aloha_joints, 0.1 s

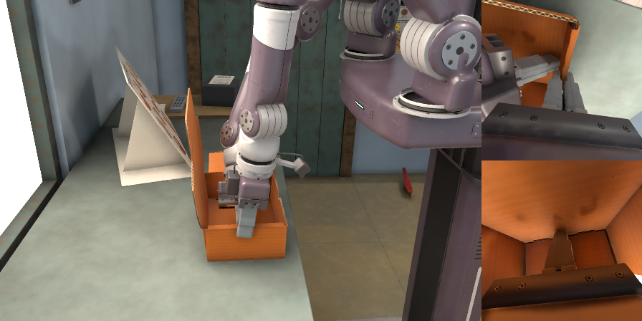R joints -34 48 65 41 92 34 -139, 394 190 22, 0 68 -74, -100 1 1, 0. L joints 7 29 43 102 113 4 -120, 394 216 72, 14 -4 -99, 0 100 -4, 8. Torso joints 780. Base. Camera 448 990 574, -6 -90 -42, -100 6 -1
[0.120, 0.506, 0.749, 1.774, 1.971, 0.066, -2.088, 0.08, -0.602, 0.846, 1.127, 0.709, 1.607, 0.588, -2.418, 0.00, 0.780, 0.000, 0.000, 0.000]

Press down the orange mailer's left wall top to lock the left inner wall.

[0.125, 0.523, 0.733, 1.781, 1.966, 0.078, -2.086, 0.06, -0.611, 0.881, 1.111, 0.685, 1.612, 0.585, -2.412, 0.00, 0.780, 0.000, 0.000, 0.000]
